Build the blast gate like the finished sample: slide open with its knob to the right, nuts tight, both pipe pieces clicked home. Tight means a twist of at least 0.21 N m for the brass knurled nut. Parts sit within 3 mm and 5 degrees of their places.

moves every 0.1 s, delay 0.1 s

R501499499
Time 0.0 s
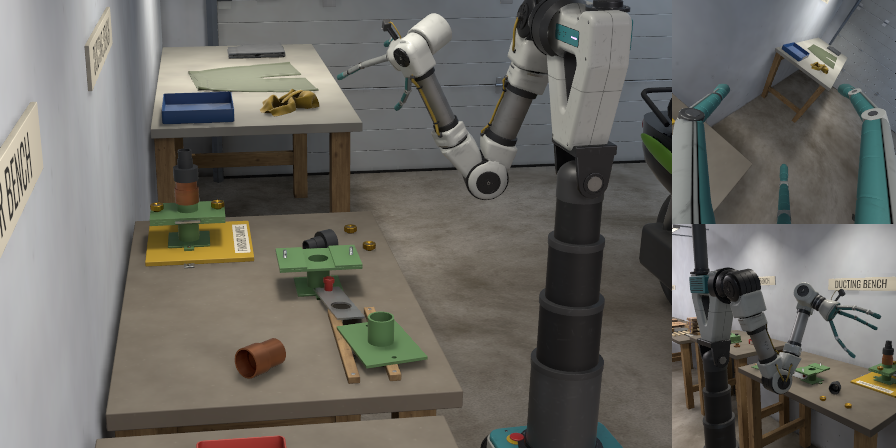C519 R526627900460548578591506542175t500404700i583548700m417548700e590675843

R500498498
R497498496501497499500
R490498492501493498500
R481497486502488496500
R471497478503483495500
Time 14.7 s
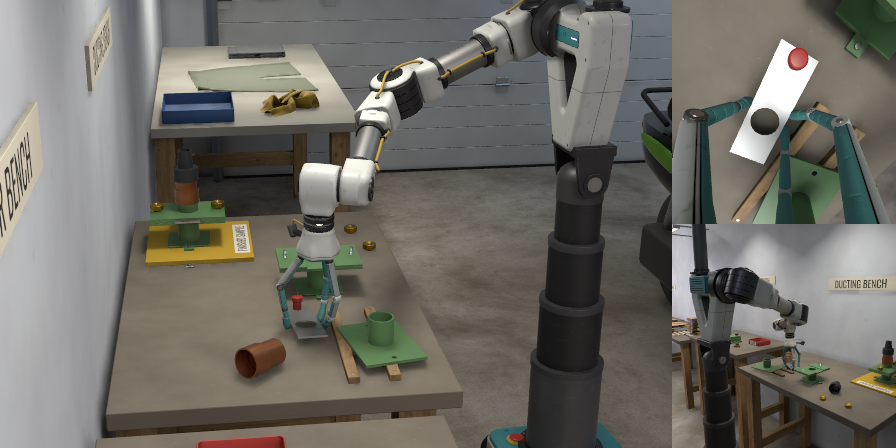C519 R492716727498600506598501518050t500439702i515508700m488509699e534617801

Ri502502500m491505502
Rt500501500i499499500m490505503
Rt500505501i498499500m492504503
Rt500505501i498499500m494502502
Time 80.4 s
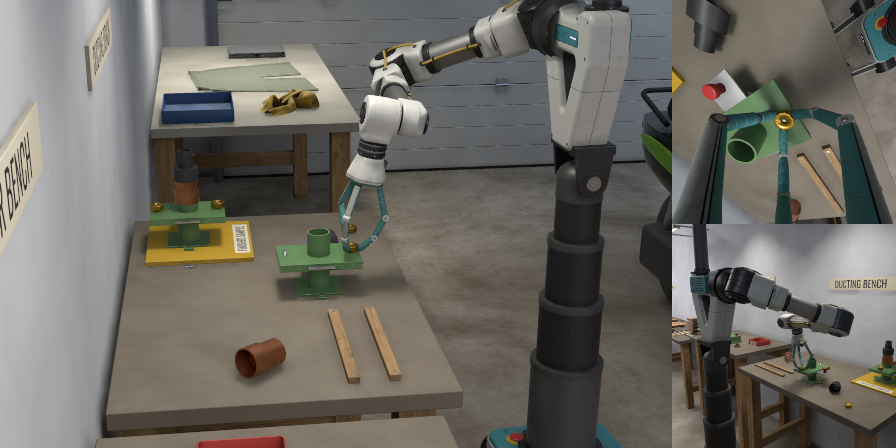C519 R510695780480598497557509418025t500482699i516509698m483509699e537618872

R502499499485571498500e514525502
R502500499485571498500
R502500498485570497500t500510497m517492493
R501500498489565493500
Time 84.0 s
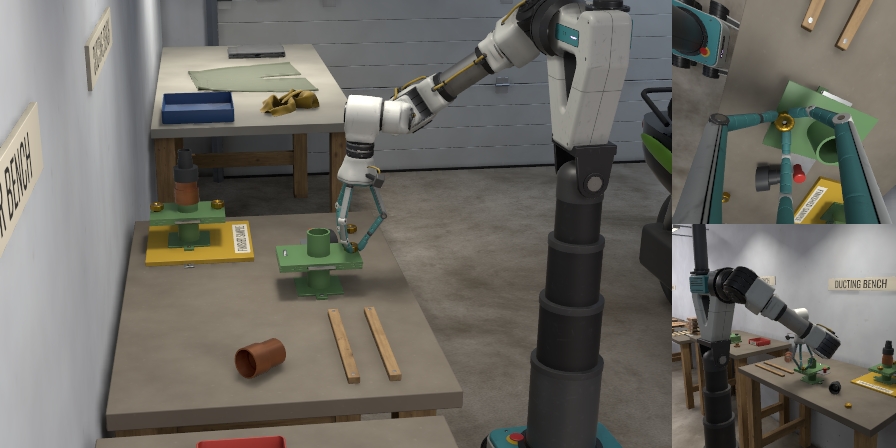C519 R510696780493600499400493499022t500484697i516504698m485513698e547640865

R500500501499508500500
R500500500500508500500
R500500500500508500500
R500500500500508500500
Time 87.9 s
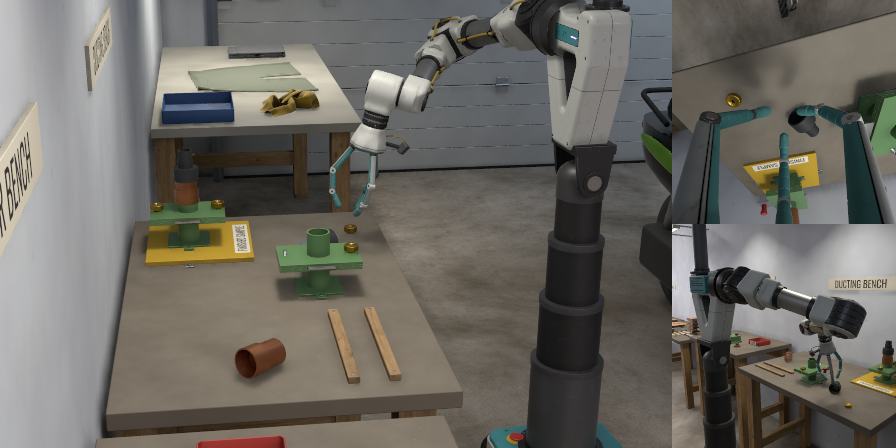C519 R510694842477597497447485416046t500471699i526514700m475515700e576605918

R497505557505470484500
R498503544503476487500
R500502527502485492500
R500500514
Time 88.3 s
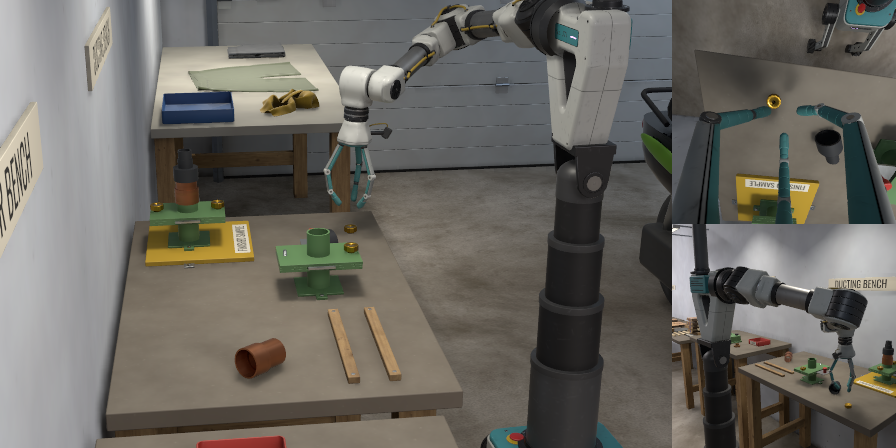C519 R510696861496600499477498403046t500471699i526514700m475515700e580599921

hold
hold
R501499500501499500500
R501499499
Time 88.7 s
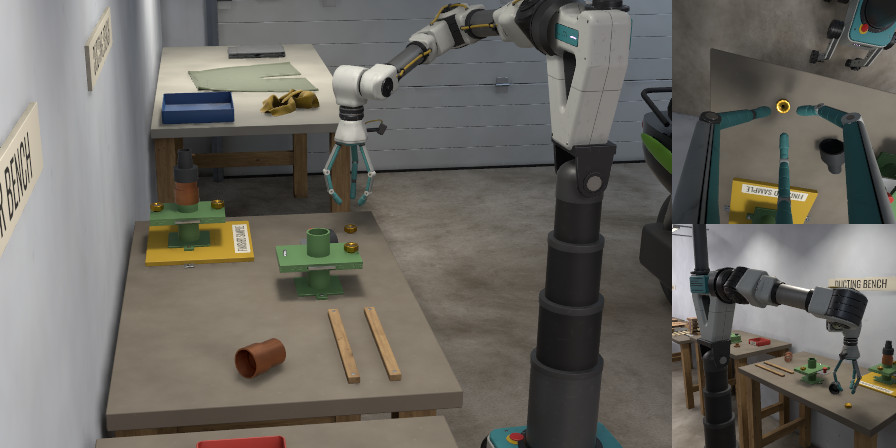C519 R510697865500600499483499401046t500471699i525514700m475515700e580598921

hold
hold
R501508499
R501518500
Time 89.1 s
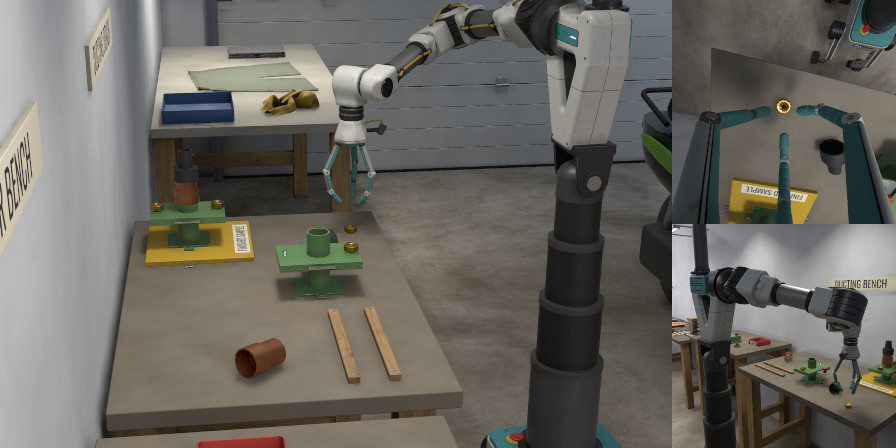C519 R510697865500600500484500401046t500471699i525514700m475515700e579599921

R501528500
R501533500
R501533500
R501531500501500500500
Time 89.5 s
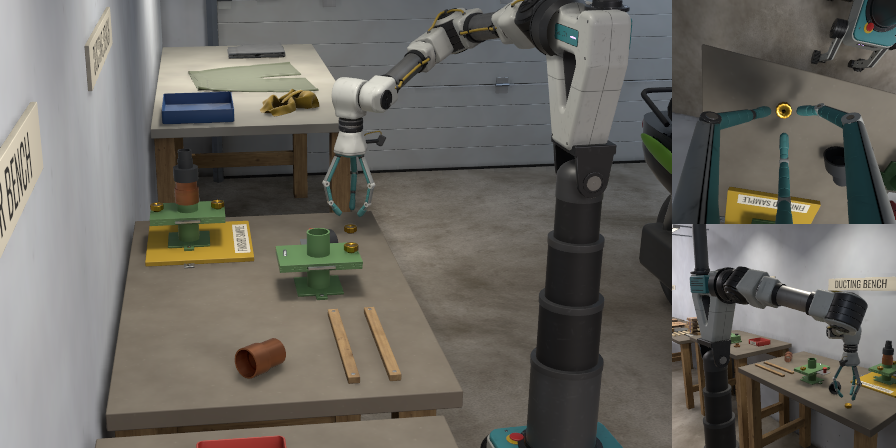C519 R510705865500600500484500401046t500471699i525514700m475515700e578602920

R501526500
R502522499
R501514499
hold
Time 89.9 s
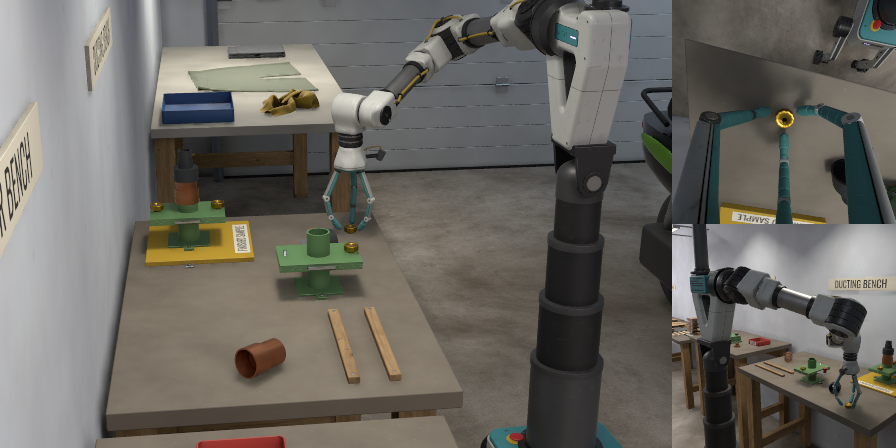C519 R510713866500600500484500401046t500471699i525514700m475515700e577606918

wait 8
R501498499
hold
hold
Rt500505501i494497500m505497500
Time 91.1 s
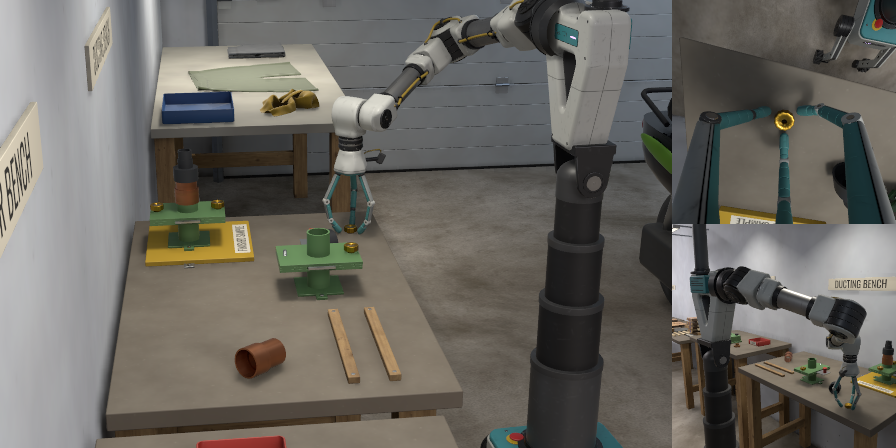C519 R510715866500600501484501401046t500471699i525514700m475515700e577607918

Rt500510501i489494500m510494500
Rt500512500i489494500m510494500
Rt500503499i498499499m501499499
Rt500505498i494497497m505497498
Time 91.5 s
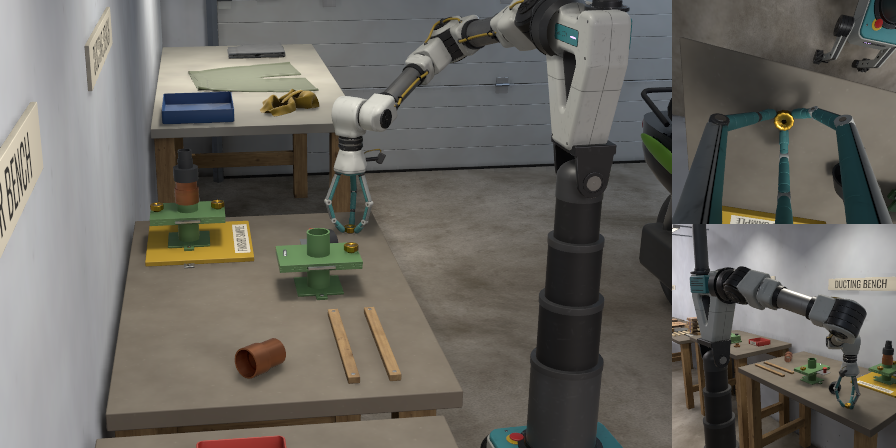C519 R510715866500600501484501401027t500480700i517510700m483510700e577607918

Rt500508497i489493495m511494496
Rt500511497i486492495m514492495
Rm514492495
R501492499
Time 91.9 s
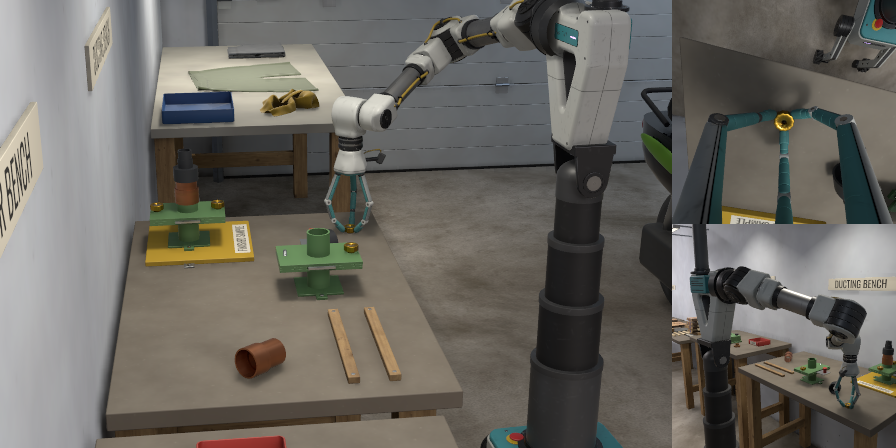C519 R510715866500600501484501401025t500481699i516509699m483510699e577607918

R500480498500499500500t500510497i486493495
R497468489500492500500m514491495
R492460475500482500500i485493495
R486458460500471500500m515491495
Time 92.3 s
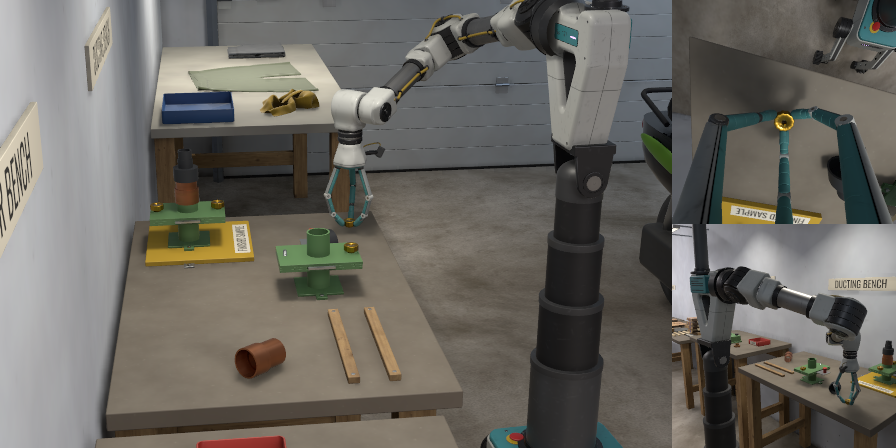C519 R510710864500600500488500401025t500481699i516509699m483510699e577605918

R481459448500463500500e470505481
R479462442500458500500e463506475
R478463439500456500500e460506471
R478464438500455500500
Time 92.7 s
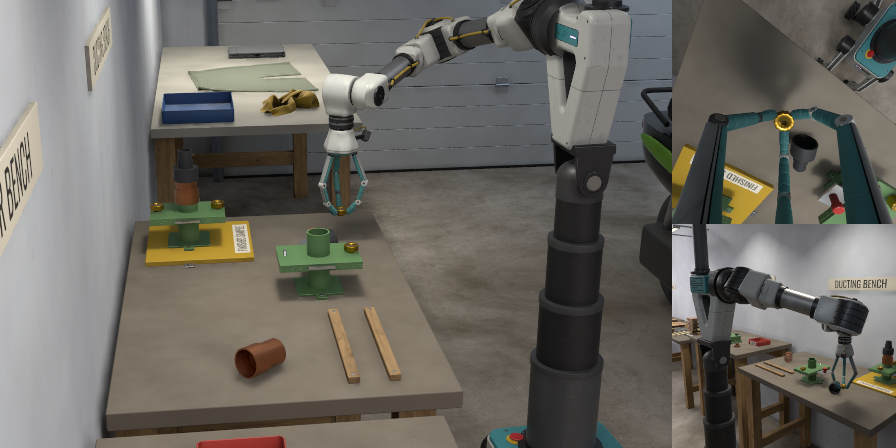C519 R504699851500600500521500402025t500481699i516509699m483510699e569606913

R478465438500455500500
R477468437500454500500
R477472436500454500500
R476477435500454500500
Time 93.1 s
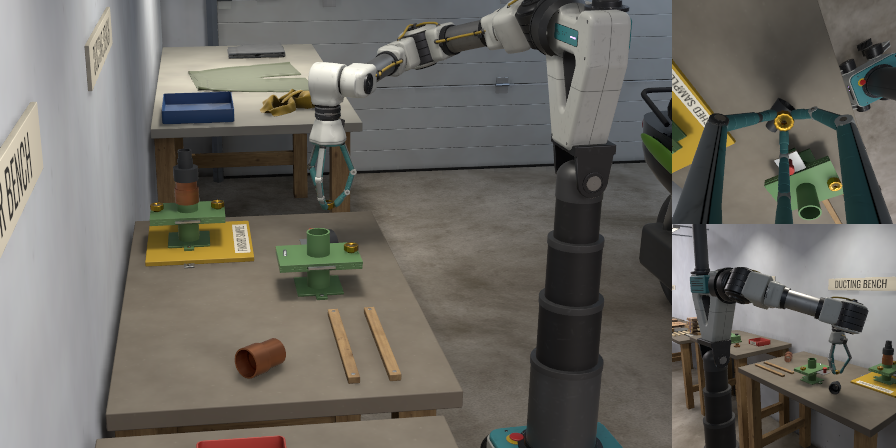C519 R496687830500600500569500428025t500481699i516509699m483510699e555609902

R476482433500454501500
R475486432500454501500
R476491431500454501500
R476495431500454501500
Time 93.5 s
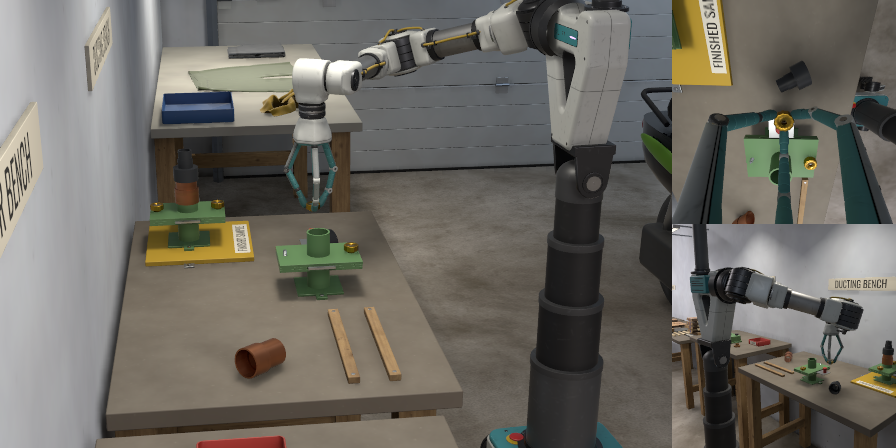C519 R487682809500600500595500470025t500481699i516509699m483510699e542610886

R476497431500454501500
R475497433499456501500
R477498436500458501500
R481502446500465501500i485494495m516492494
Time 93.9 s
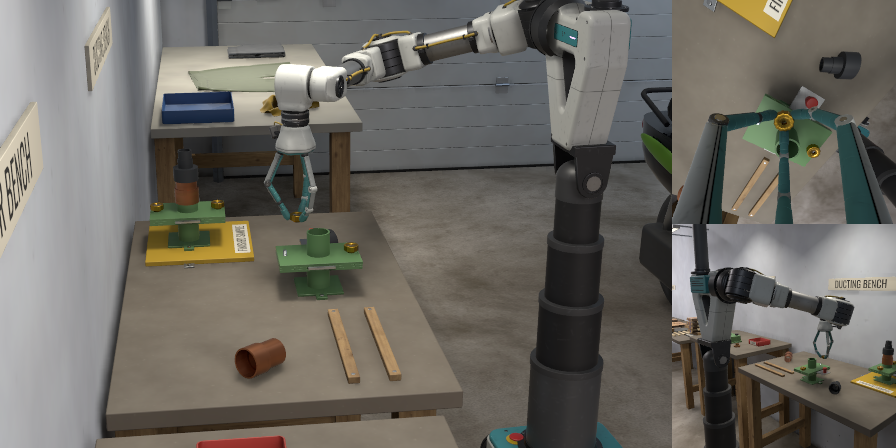C519 R480682791500600500599500513025t500481699i516509699m483510699e532609866

R487510460500474501500
R493515477500484501500
R497516489
R499513496
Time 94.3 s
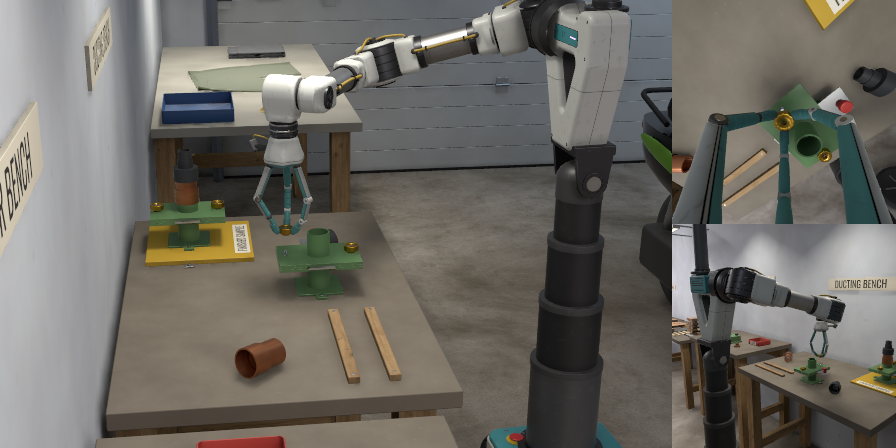C519 R474685776500600500589500545025t500482699i516509699m483510699e527609851

R501511498e500502498
R501508499
hold
hold
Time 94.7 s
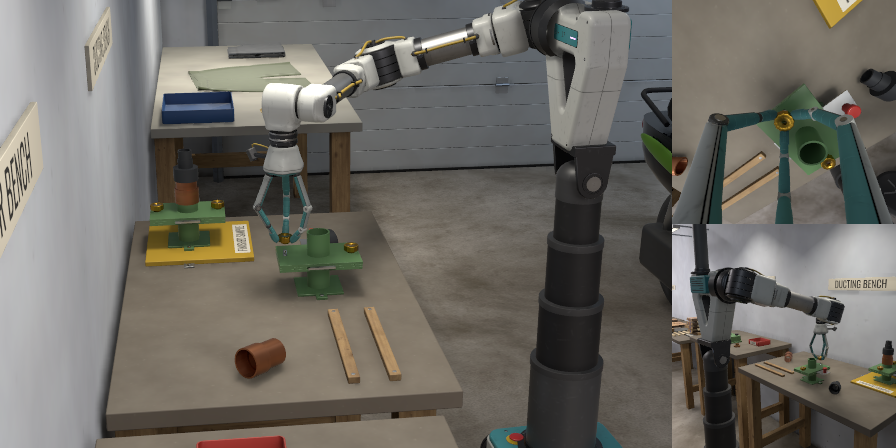C519 R474689775500600500589500546025t500482699i516509699m483510699e527610850

hold
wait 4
R502500500
R502502500
R502503500500500499500
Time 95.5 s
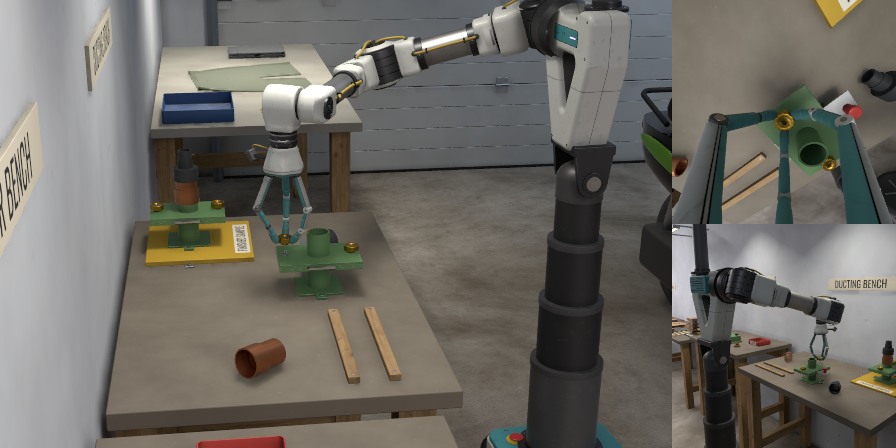C519 R474689775499600500589501546025t500482699i516509699m483510699e527610850

R501504500
R501505500
R501506500i484495495m516491494
R501506500
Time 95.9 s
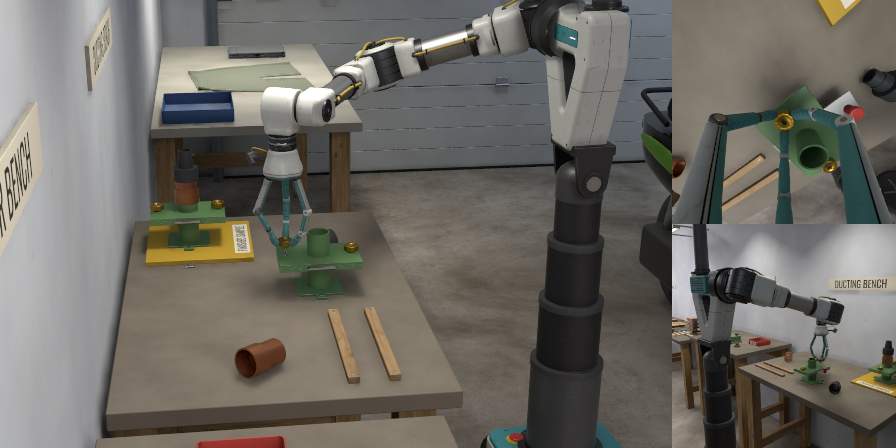C519 R474691776500600500589500546025t500482699i516509699m483510699e528611850

R501506499
R501506499
R502506499
R502505500
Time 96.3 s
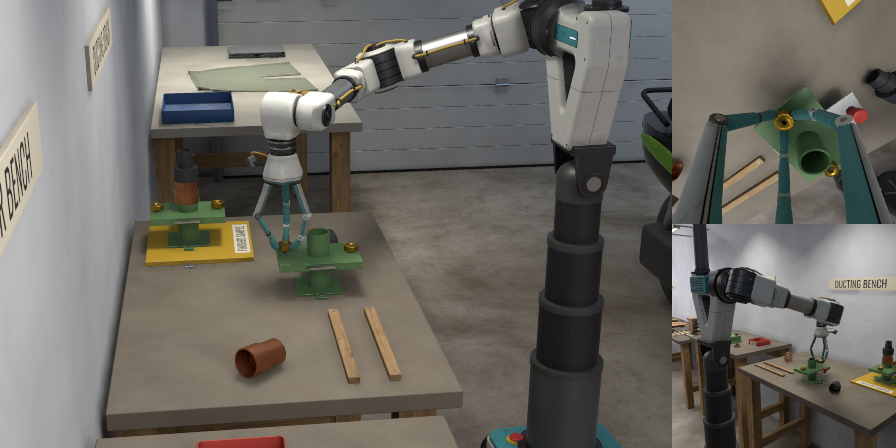C519 R474693776500600500589500546025t500482699i515510699m483510699e528612850

hold
R502501499
hold
hold
R502499499501502498500
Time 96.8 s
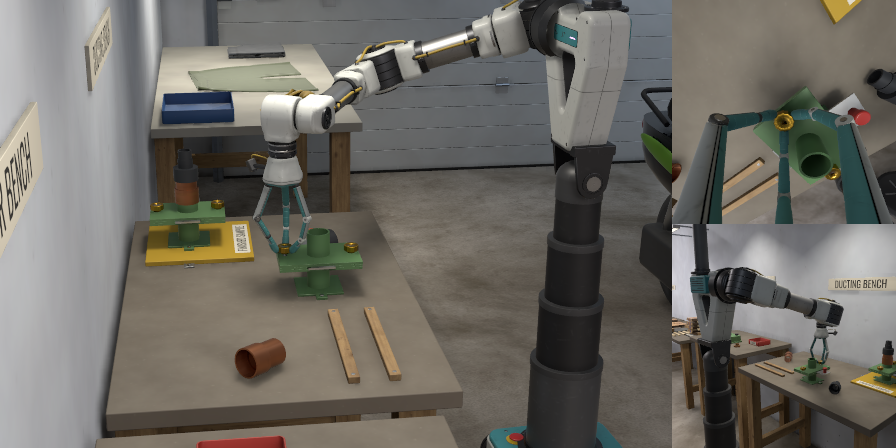C519 R474695776500600500589500546025t500481699i515510699m483510699e528613850

R501499499501505495500
R500498498502515492500
R499498498503527490500i485494495m517492494
R499497498506544488500
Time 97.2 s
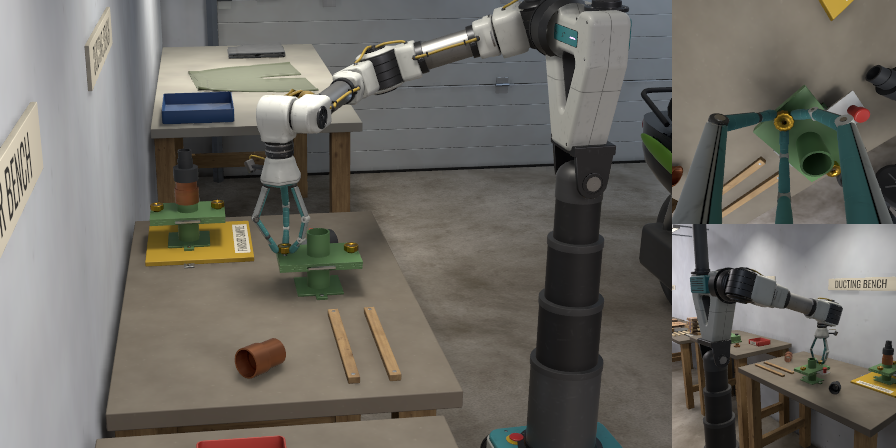C519 R474695776504600500591496542025t500481699i516509699m484510699e528613847

R498497498510558487500
R499497499512568490500
R501497499514574494500t500508498i483495495m516490494e499499479
R502497499515577499500
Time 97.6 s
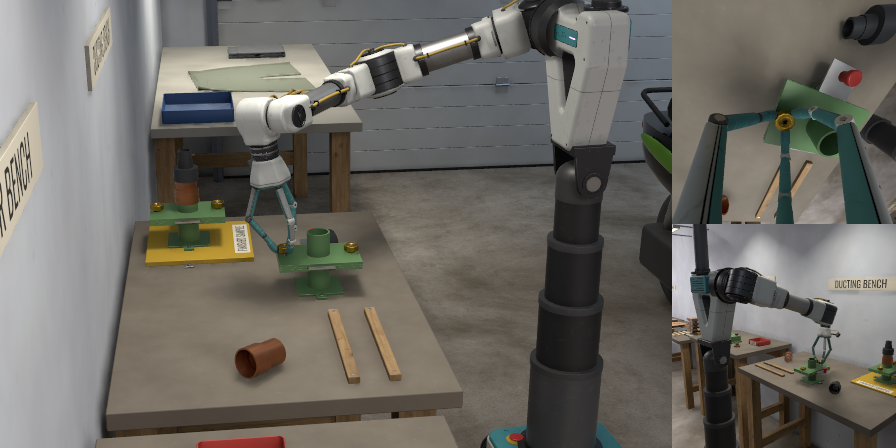C519 R473695776516599502599484498025t500482698i517509699m485511699e527613838

R503497499516578501500
R502497499516578502500
R502497499516578502500i482496494m515489494
R502497499517578502500e502504495
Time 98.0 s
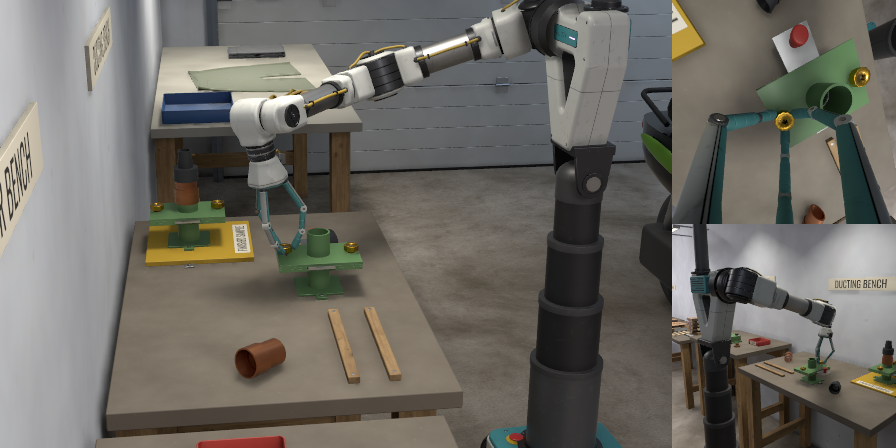C519 R474694776520598502556490418025t500481699i517509700m485511698e527614836

R502497499517579502500
R502497499517579502500m514490495
R501498499516579502500
R501498499516578502500e502505494
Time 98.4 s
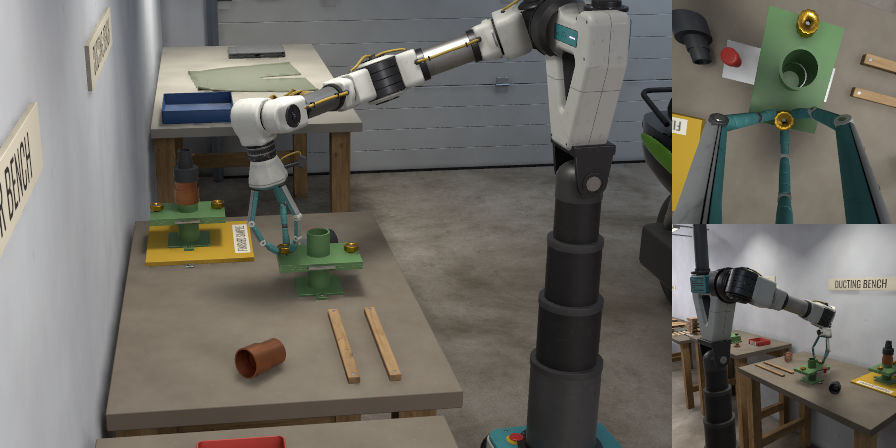C519 R474694776520598502475507403025t500481699i517509700m485510698e528616836

R501498499516579502500
R501498499517579502500
R501499500517579502500t500510497i483498494m514490495
R501499500517578502500e502506492
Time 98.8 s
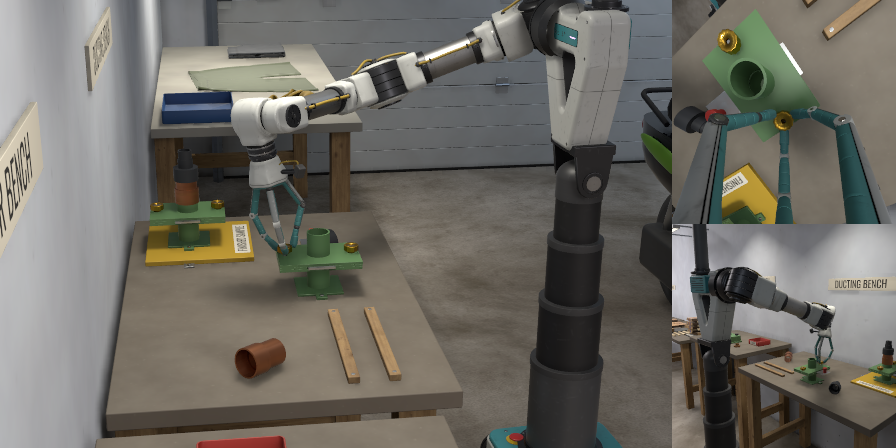C519 R474694775520598502412519457025t500480699i516508699m484510698e529619835

R501499500517578502500
R502498500516578502500
R502498501516579502500i485498496m516490493
R502499501517579502500e504507492
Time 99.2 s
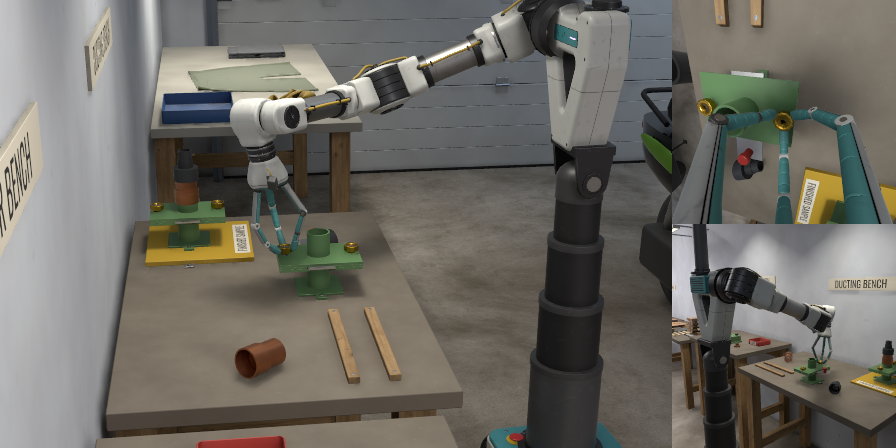C519 R473694775520598503410517541025t500481699i515509698m483510699e530621833

R502499501517577502500
R502499500515570501500
R503499500513560501500
R503499500510545501500
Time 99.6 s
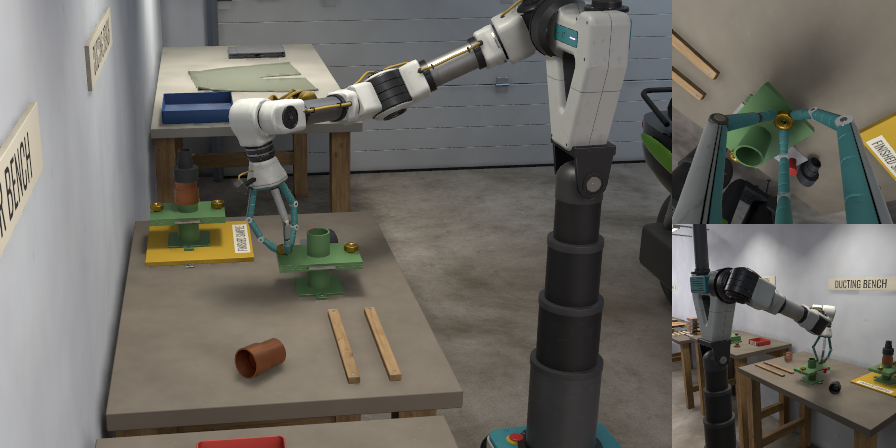C519 R473694775520598503470504595025t500482699i515509698m483510699e531624831

R503499500507531500500
R503499500505518500500
hold
hold
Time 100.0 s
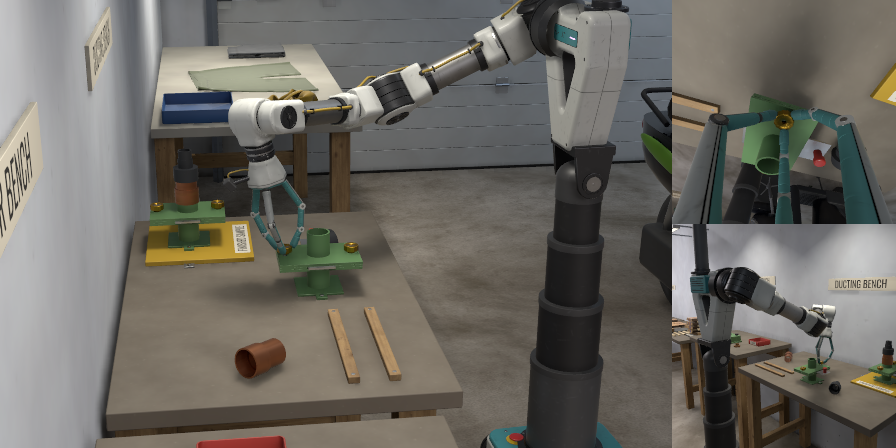C519 R473694775521598502511495599025t500482698i515509698m483511699e532626829

hold
hold
hold
R503498500500498500500t500504499i492499498m508495497
R502497500499495499500t500501500i500500501m499500500
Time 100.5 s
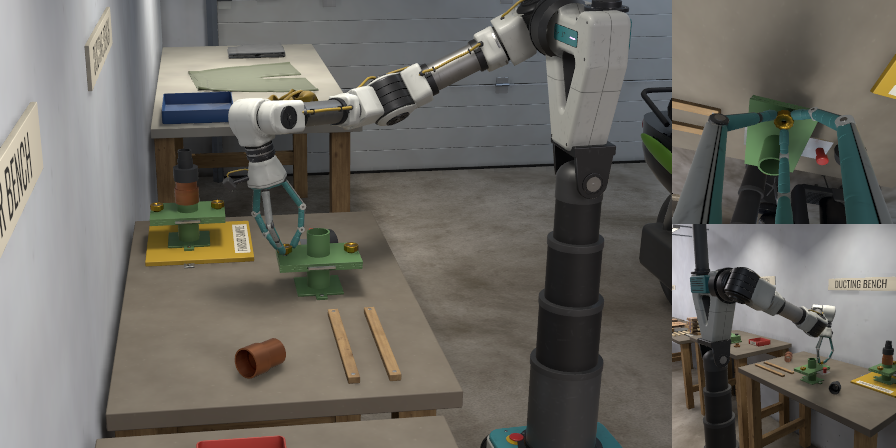C519 R473694775521598503514494599025t500482698i515509698m483511699e532626829

R502495500498487499500t500499500i501500500
R502493500496477499500t500499500i501501500m499501500e495490501
R502491499492459499500t500498500i501501500m499501500
R502489499488443498500i501501500
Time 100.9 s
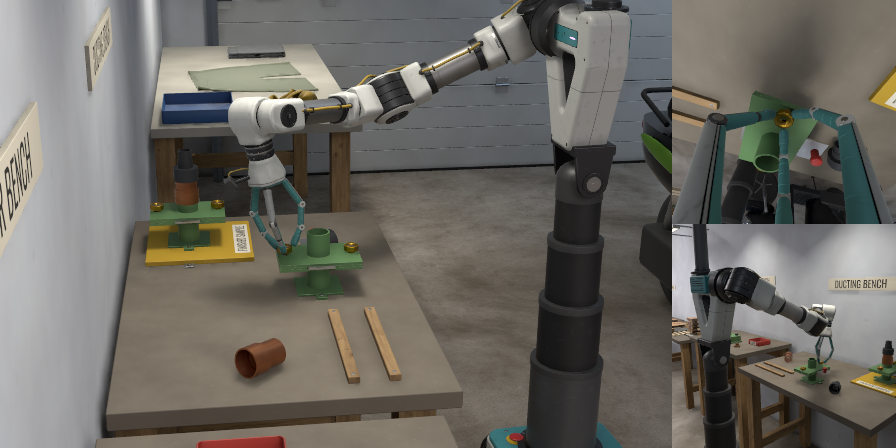C519 R473693776521598503499497600029t500479699i517510699m481511699e532625829

R502491499485432498500m499501500
R501494499484427498500
R502497499484425498500t500499500i502501500e494488506
R501498500484425498500t500498500m499500500
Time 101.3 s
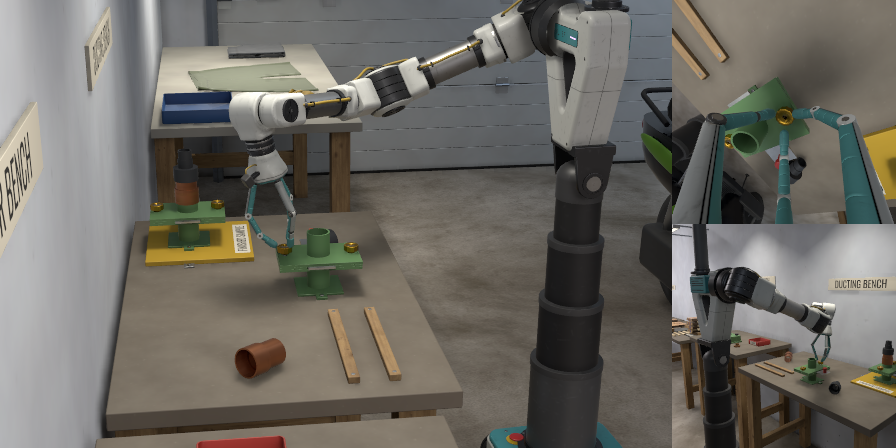C519 R473691775520598503442510581031t500478699i518511699m480512700e530622832

R501498500484424498500i502501500
R501499500484424498500
R502499499484424498500i501500500
R502498499484424498500
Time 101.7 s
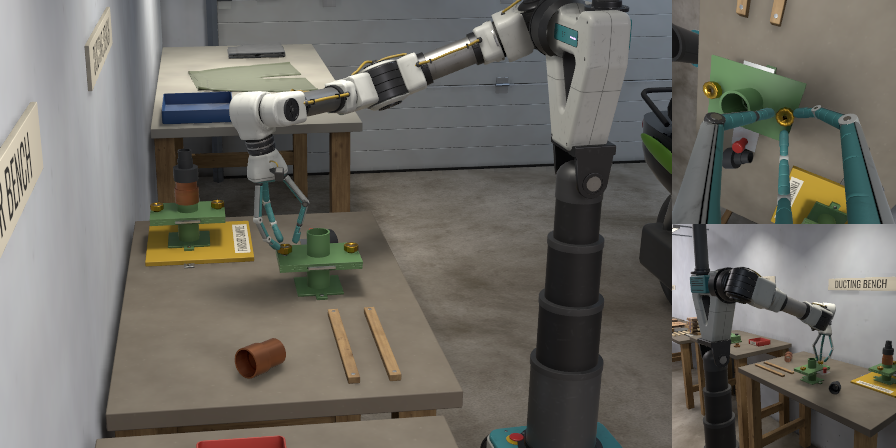C519 R473691776520598503402520501035t500476699i520512699m479512700e529619834

R502498499484425498500e495489502
R502499500485424498500
R501499500485424498500
R501499500484424498500
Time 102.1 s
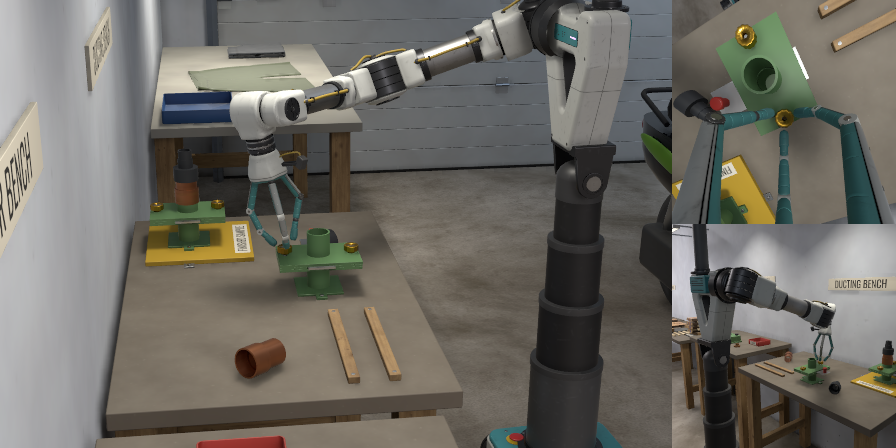C519 R474691776520598502434515426035t500476699i521512699m479512700e528616835

R501499499484424498500
R501499499484425498500
R501498499484424498500e497492499
R501498499484424498500
